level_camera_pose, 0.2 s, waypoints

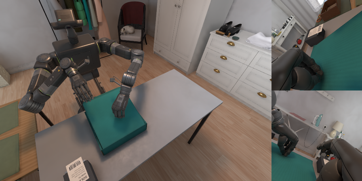R -270 544 506, 39 86 -34, 40 -49 -77, 96, tips 15 -12 123, 21 105 124, 4 106 125, -13 106 122, -28 104 102. L -115 649 447, -6 99 -13, 43 14 89, 0, tips 14 -45 123, 22 -51 125, 4 -50 125, -13 -51 122, -28 -52 110. Base. Camera 782, -1 71 71, 100 1 0
R433636377539586466540451423096t500500500i500500500m500500500r500500500l500500500 L471662362494599487543514589000t500500500i500500500m500500500r500500500l500500500 B500500500

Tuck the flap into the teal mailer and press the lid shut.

R437637381533588467548454425096 Lt502492497i499507497m500503499r500499500
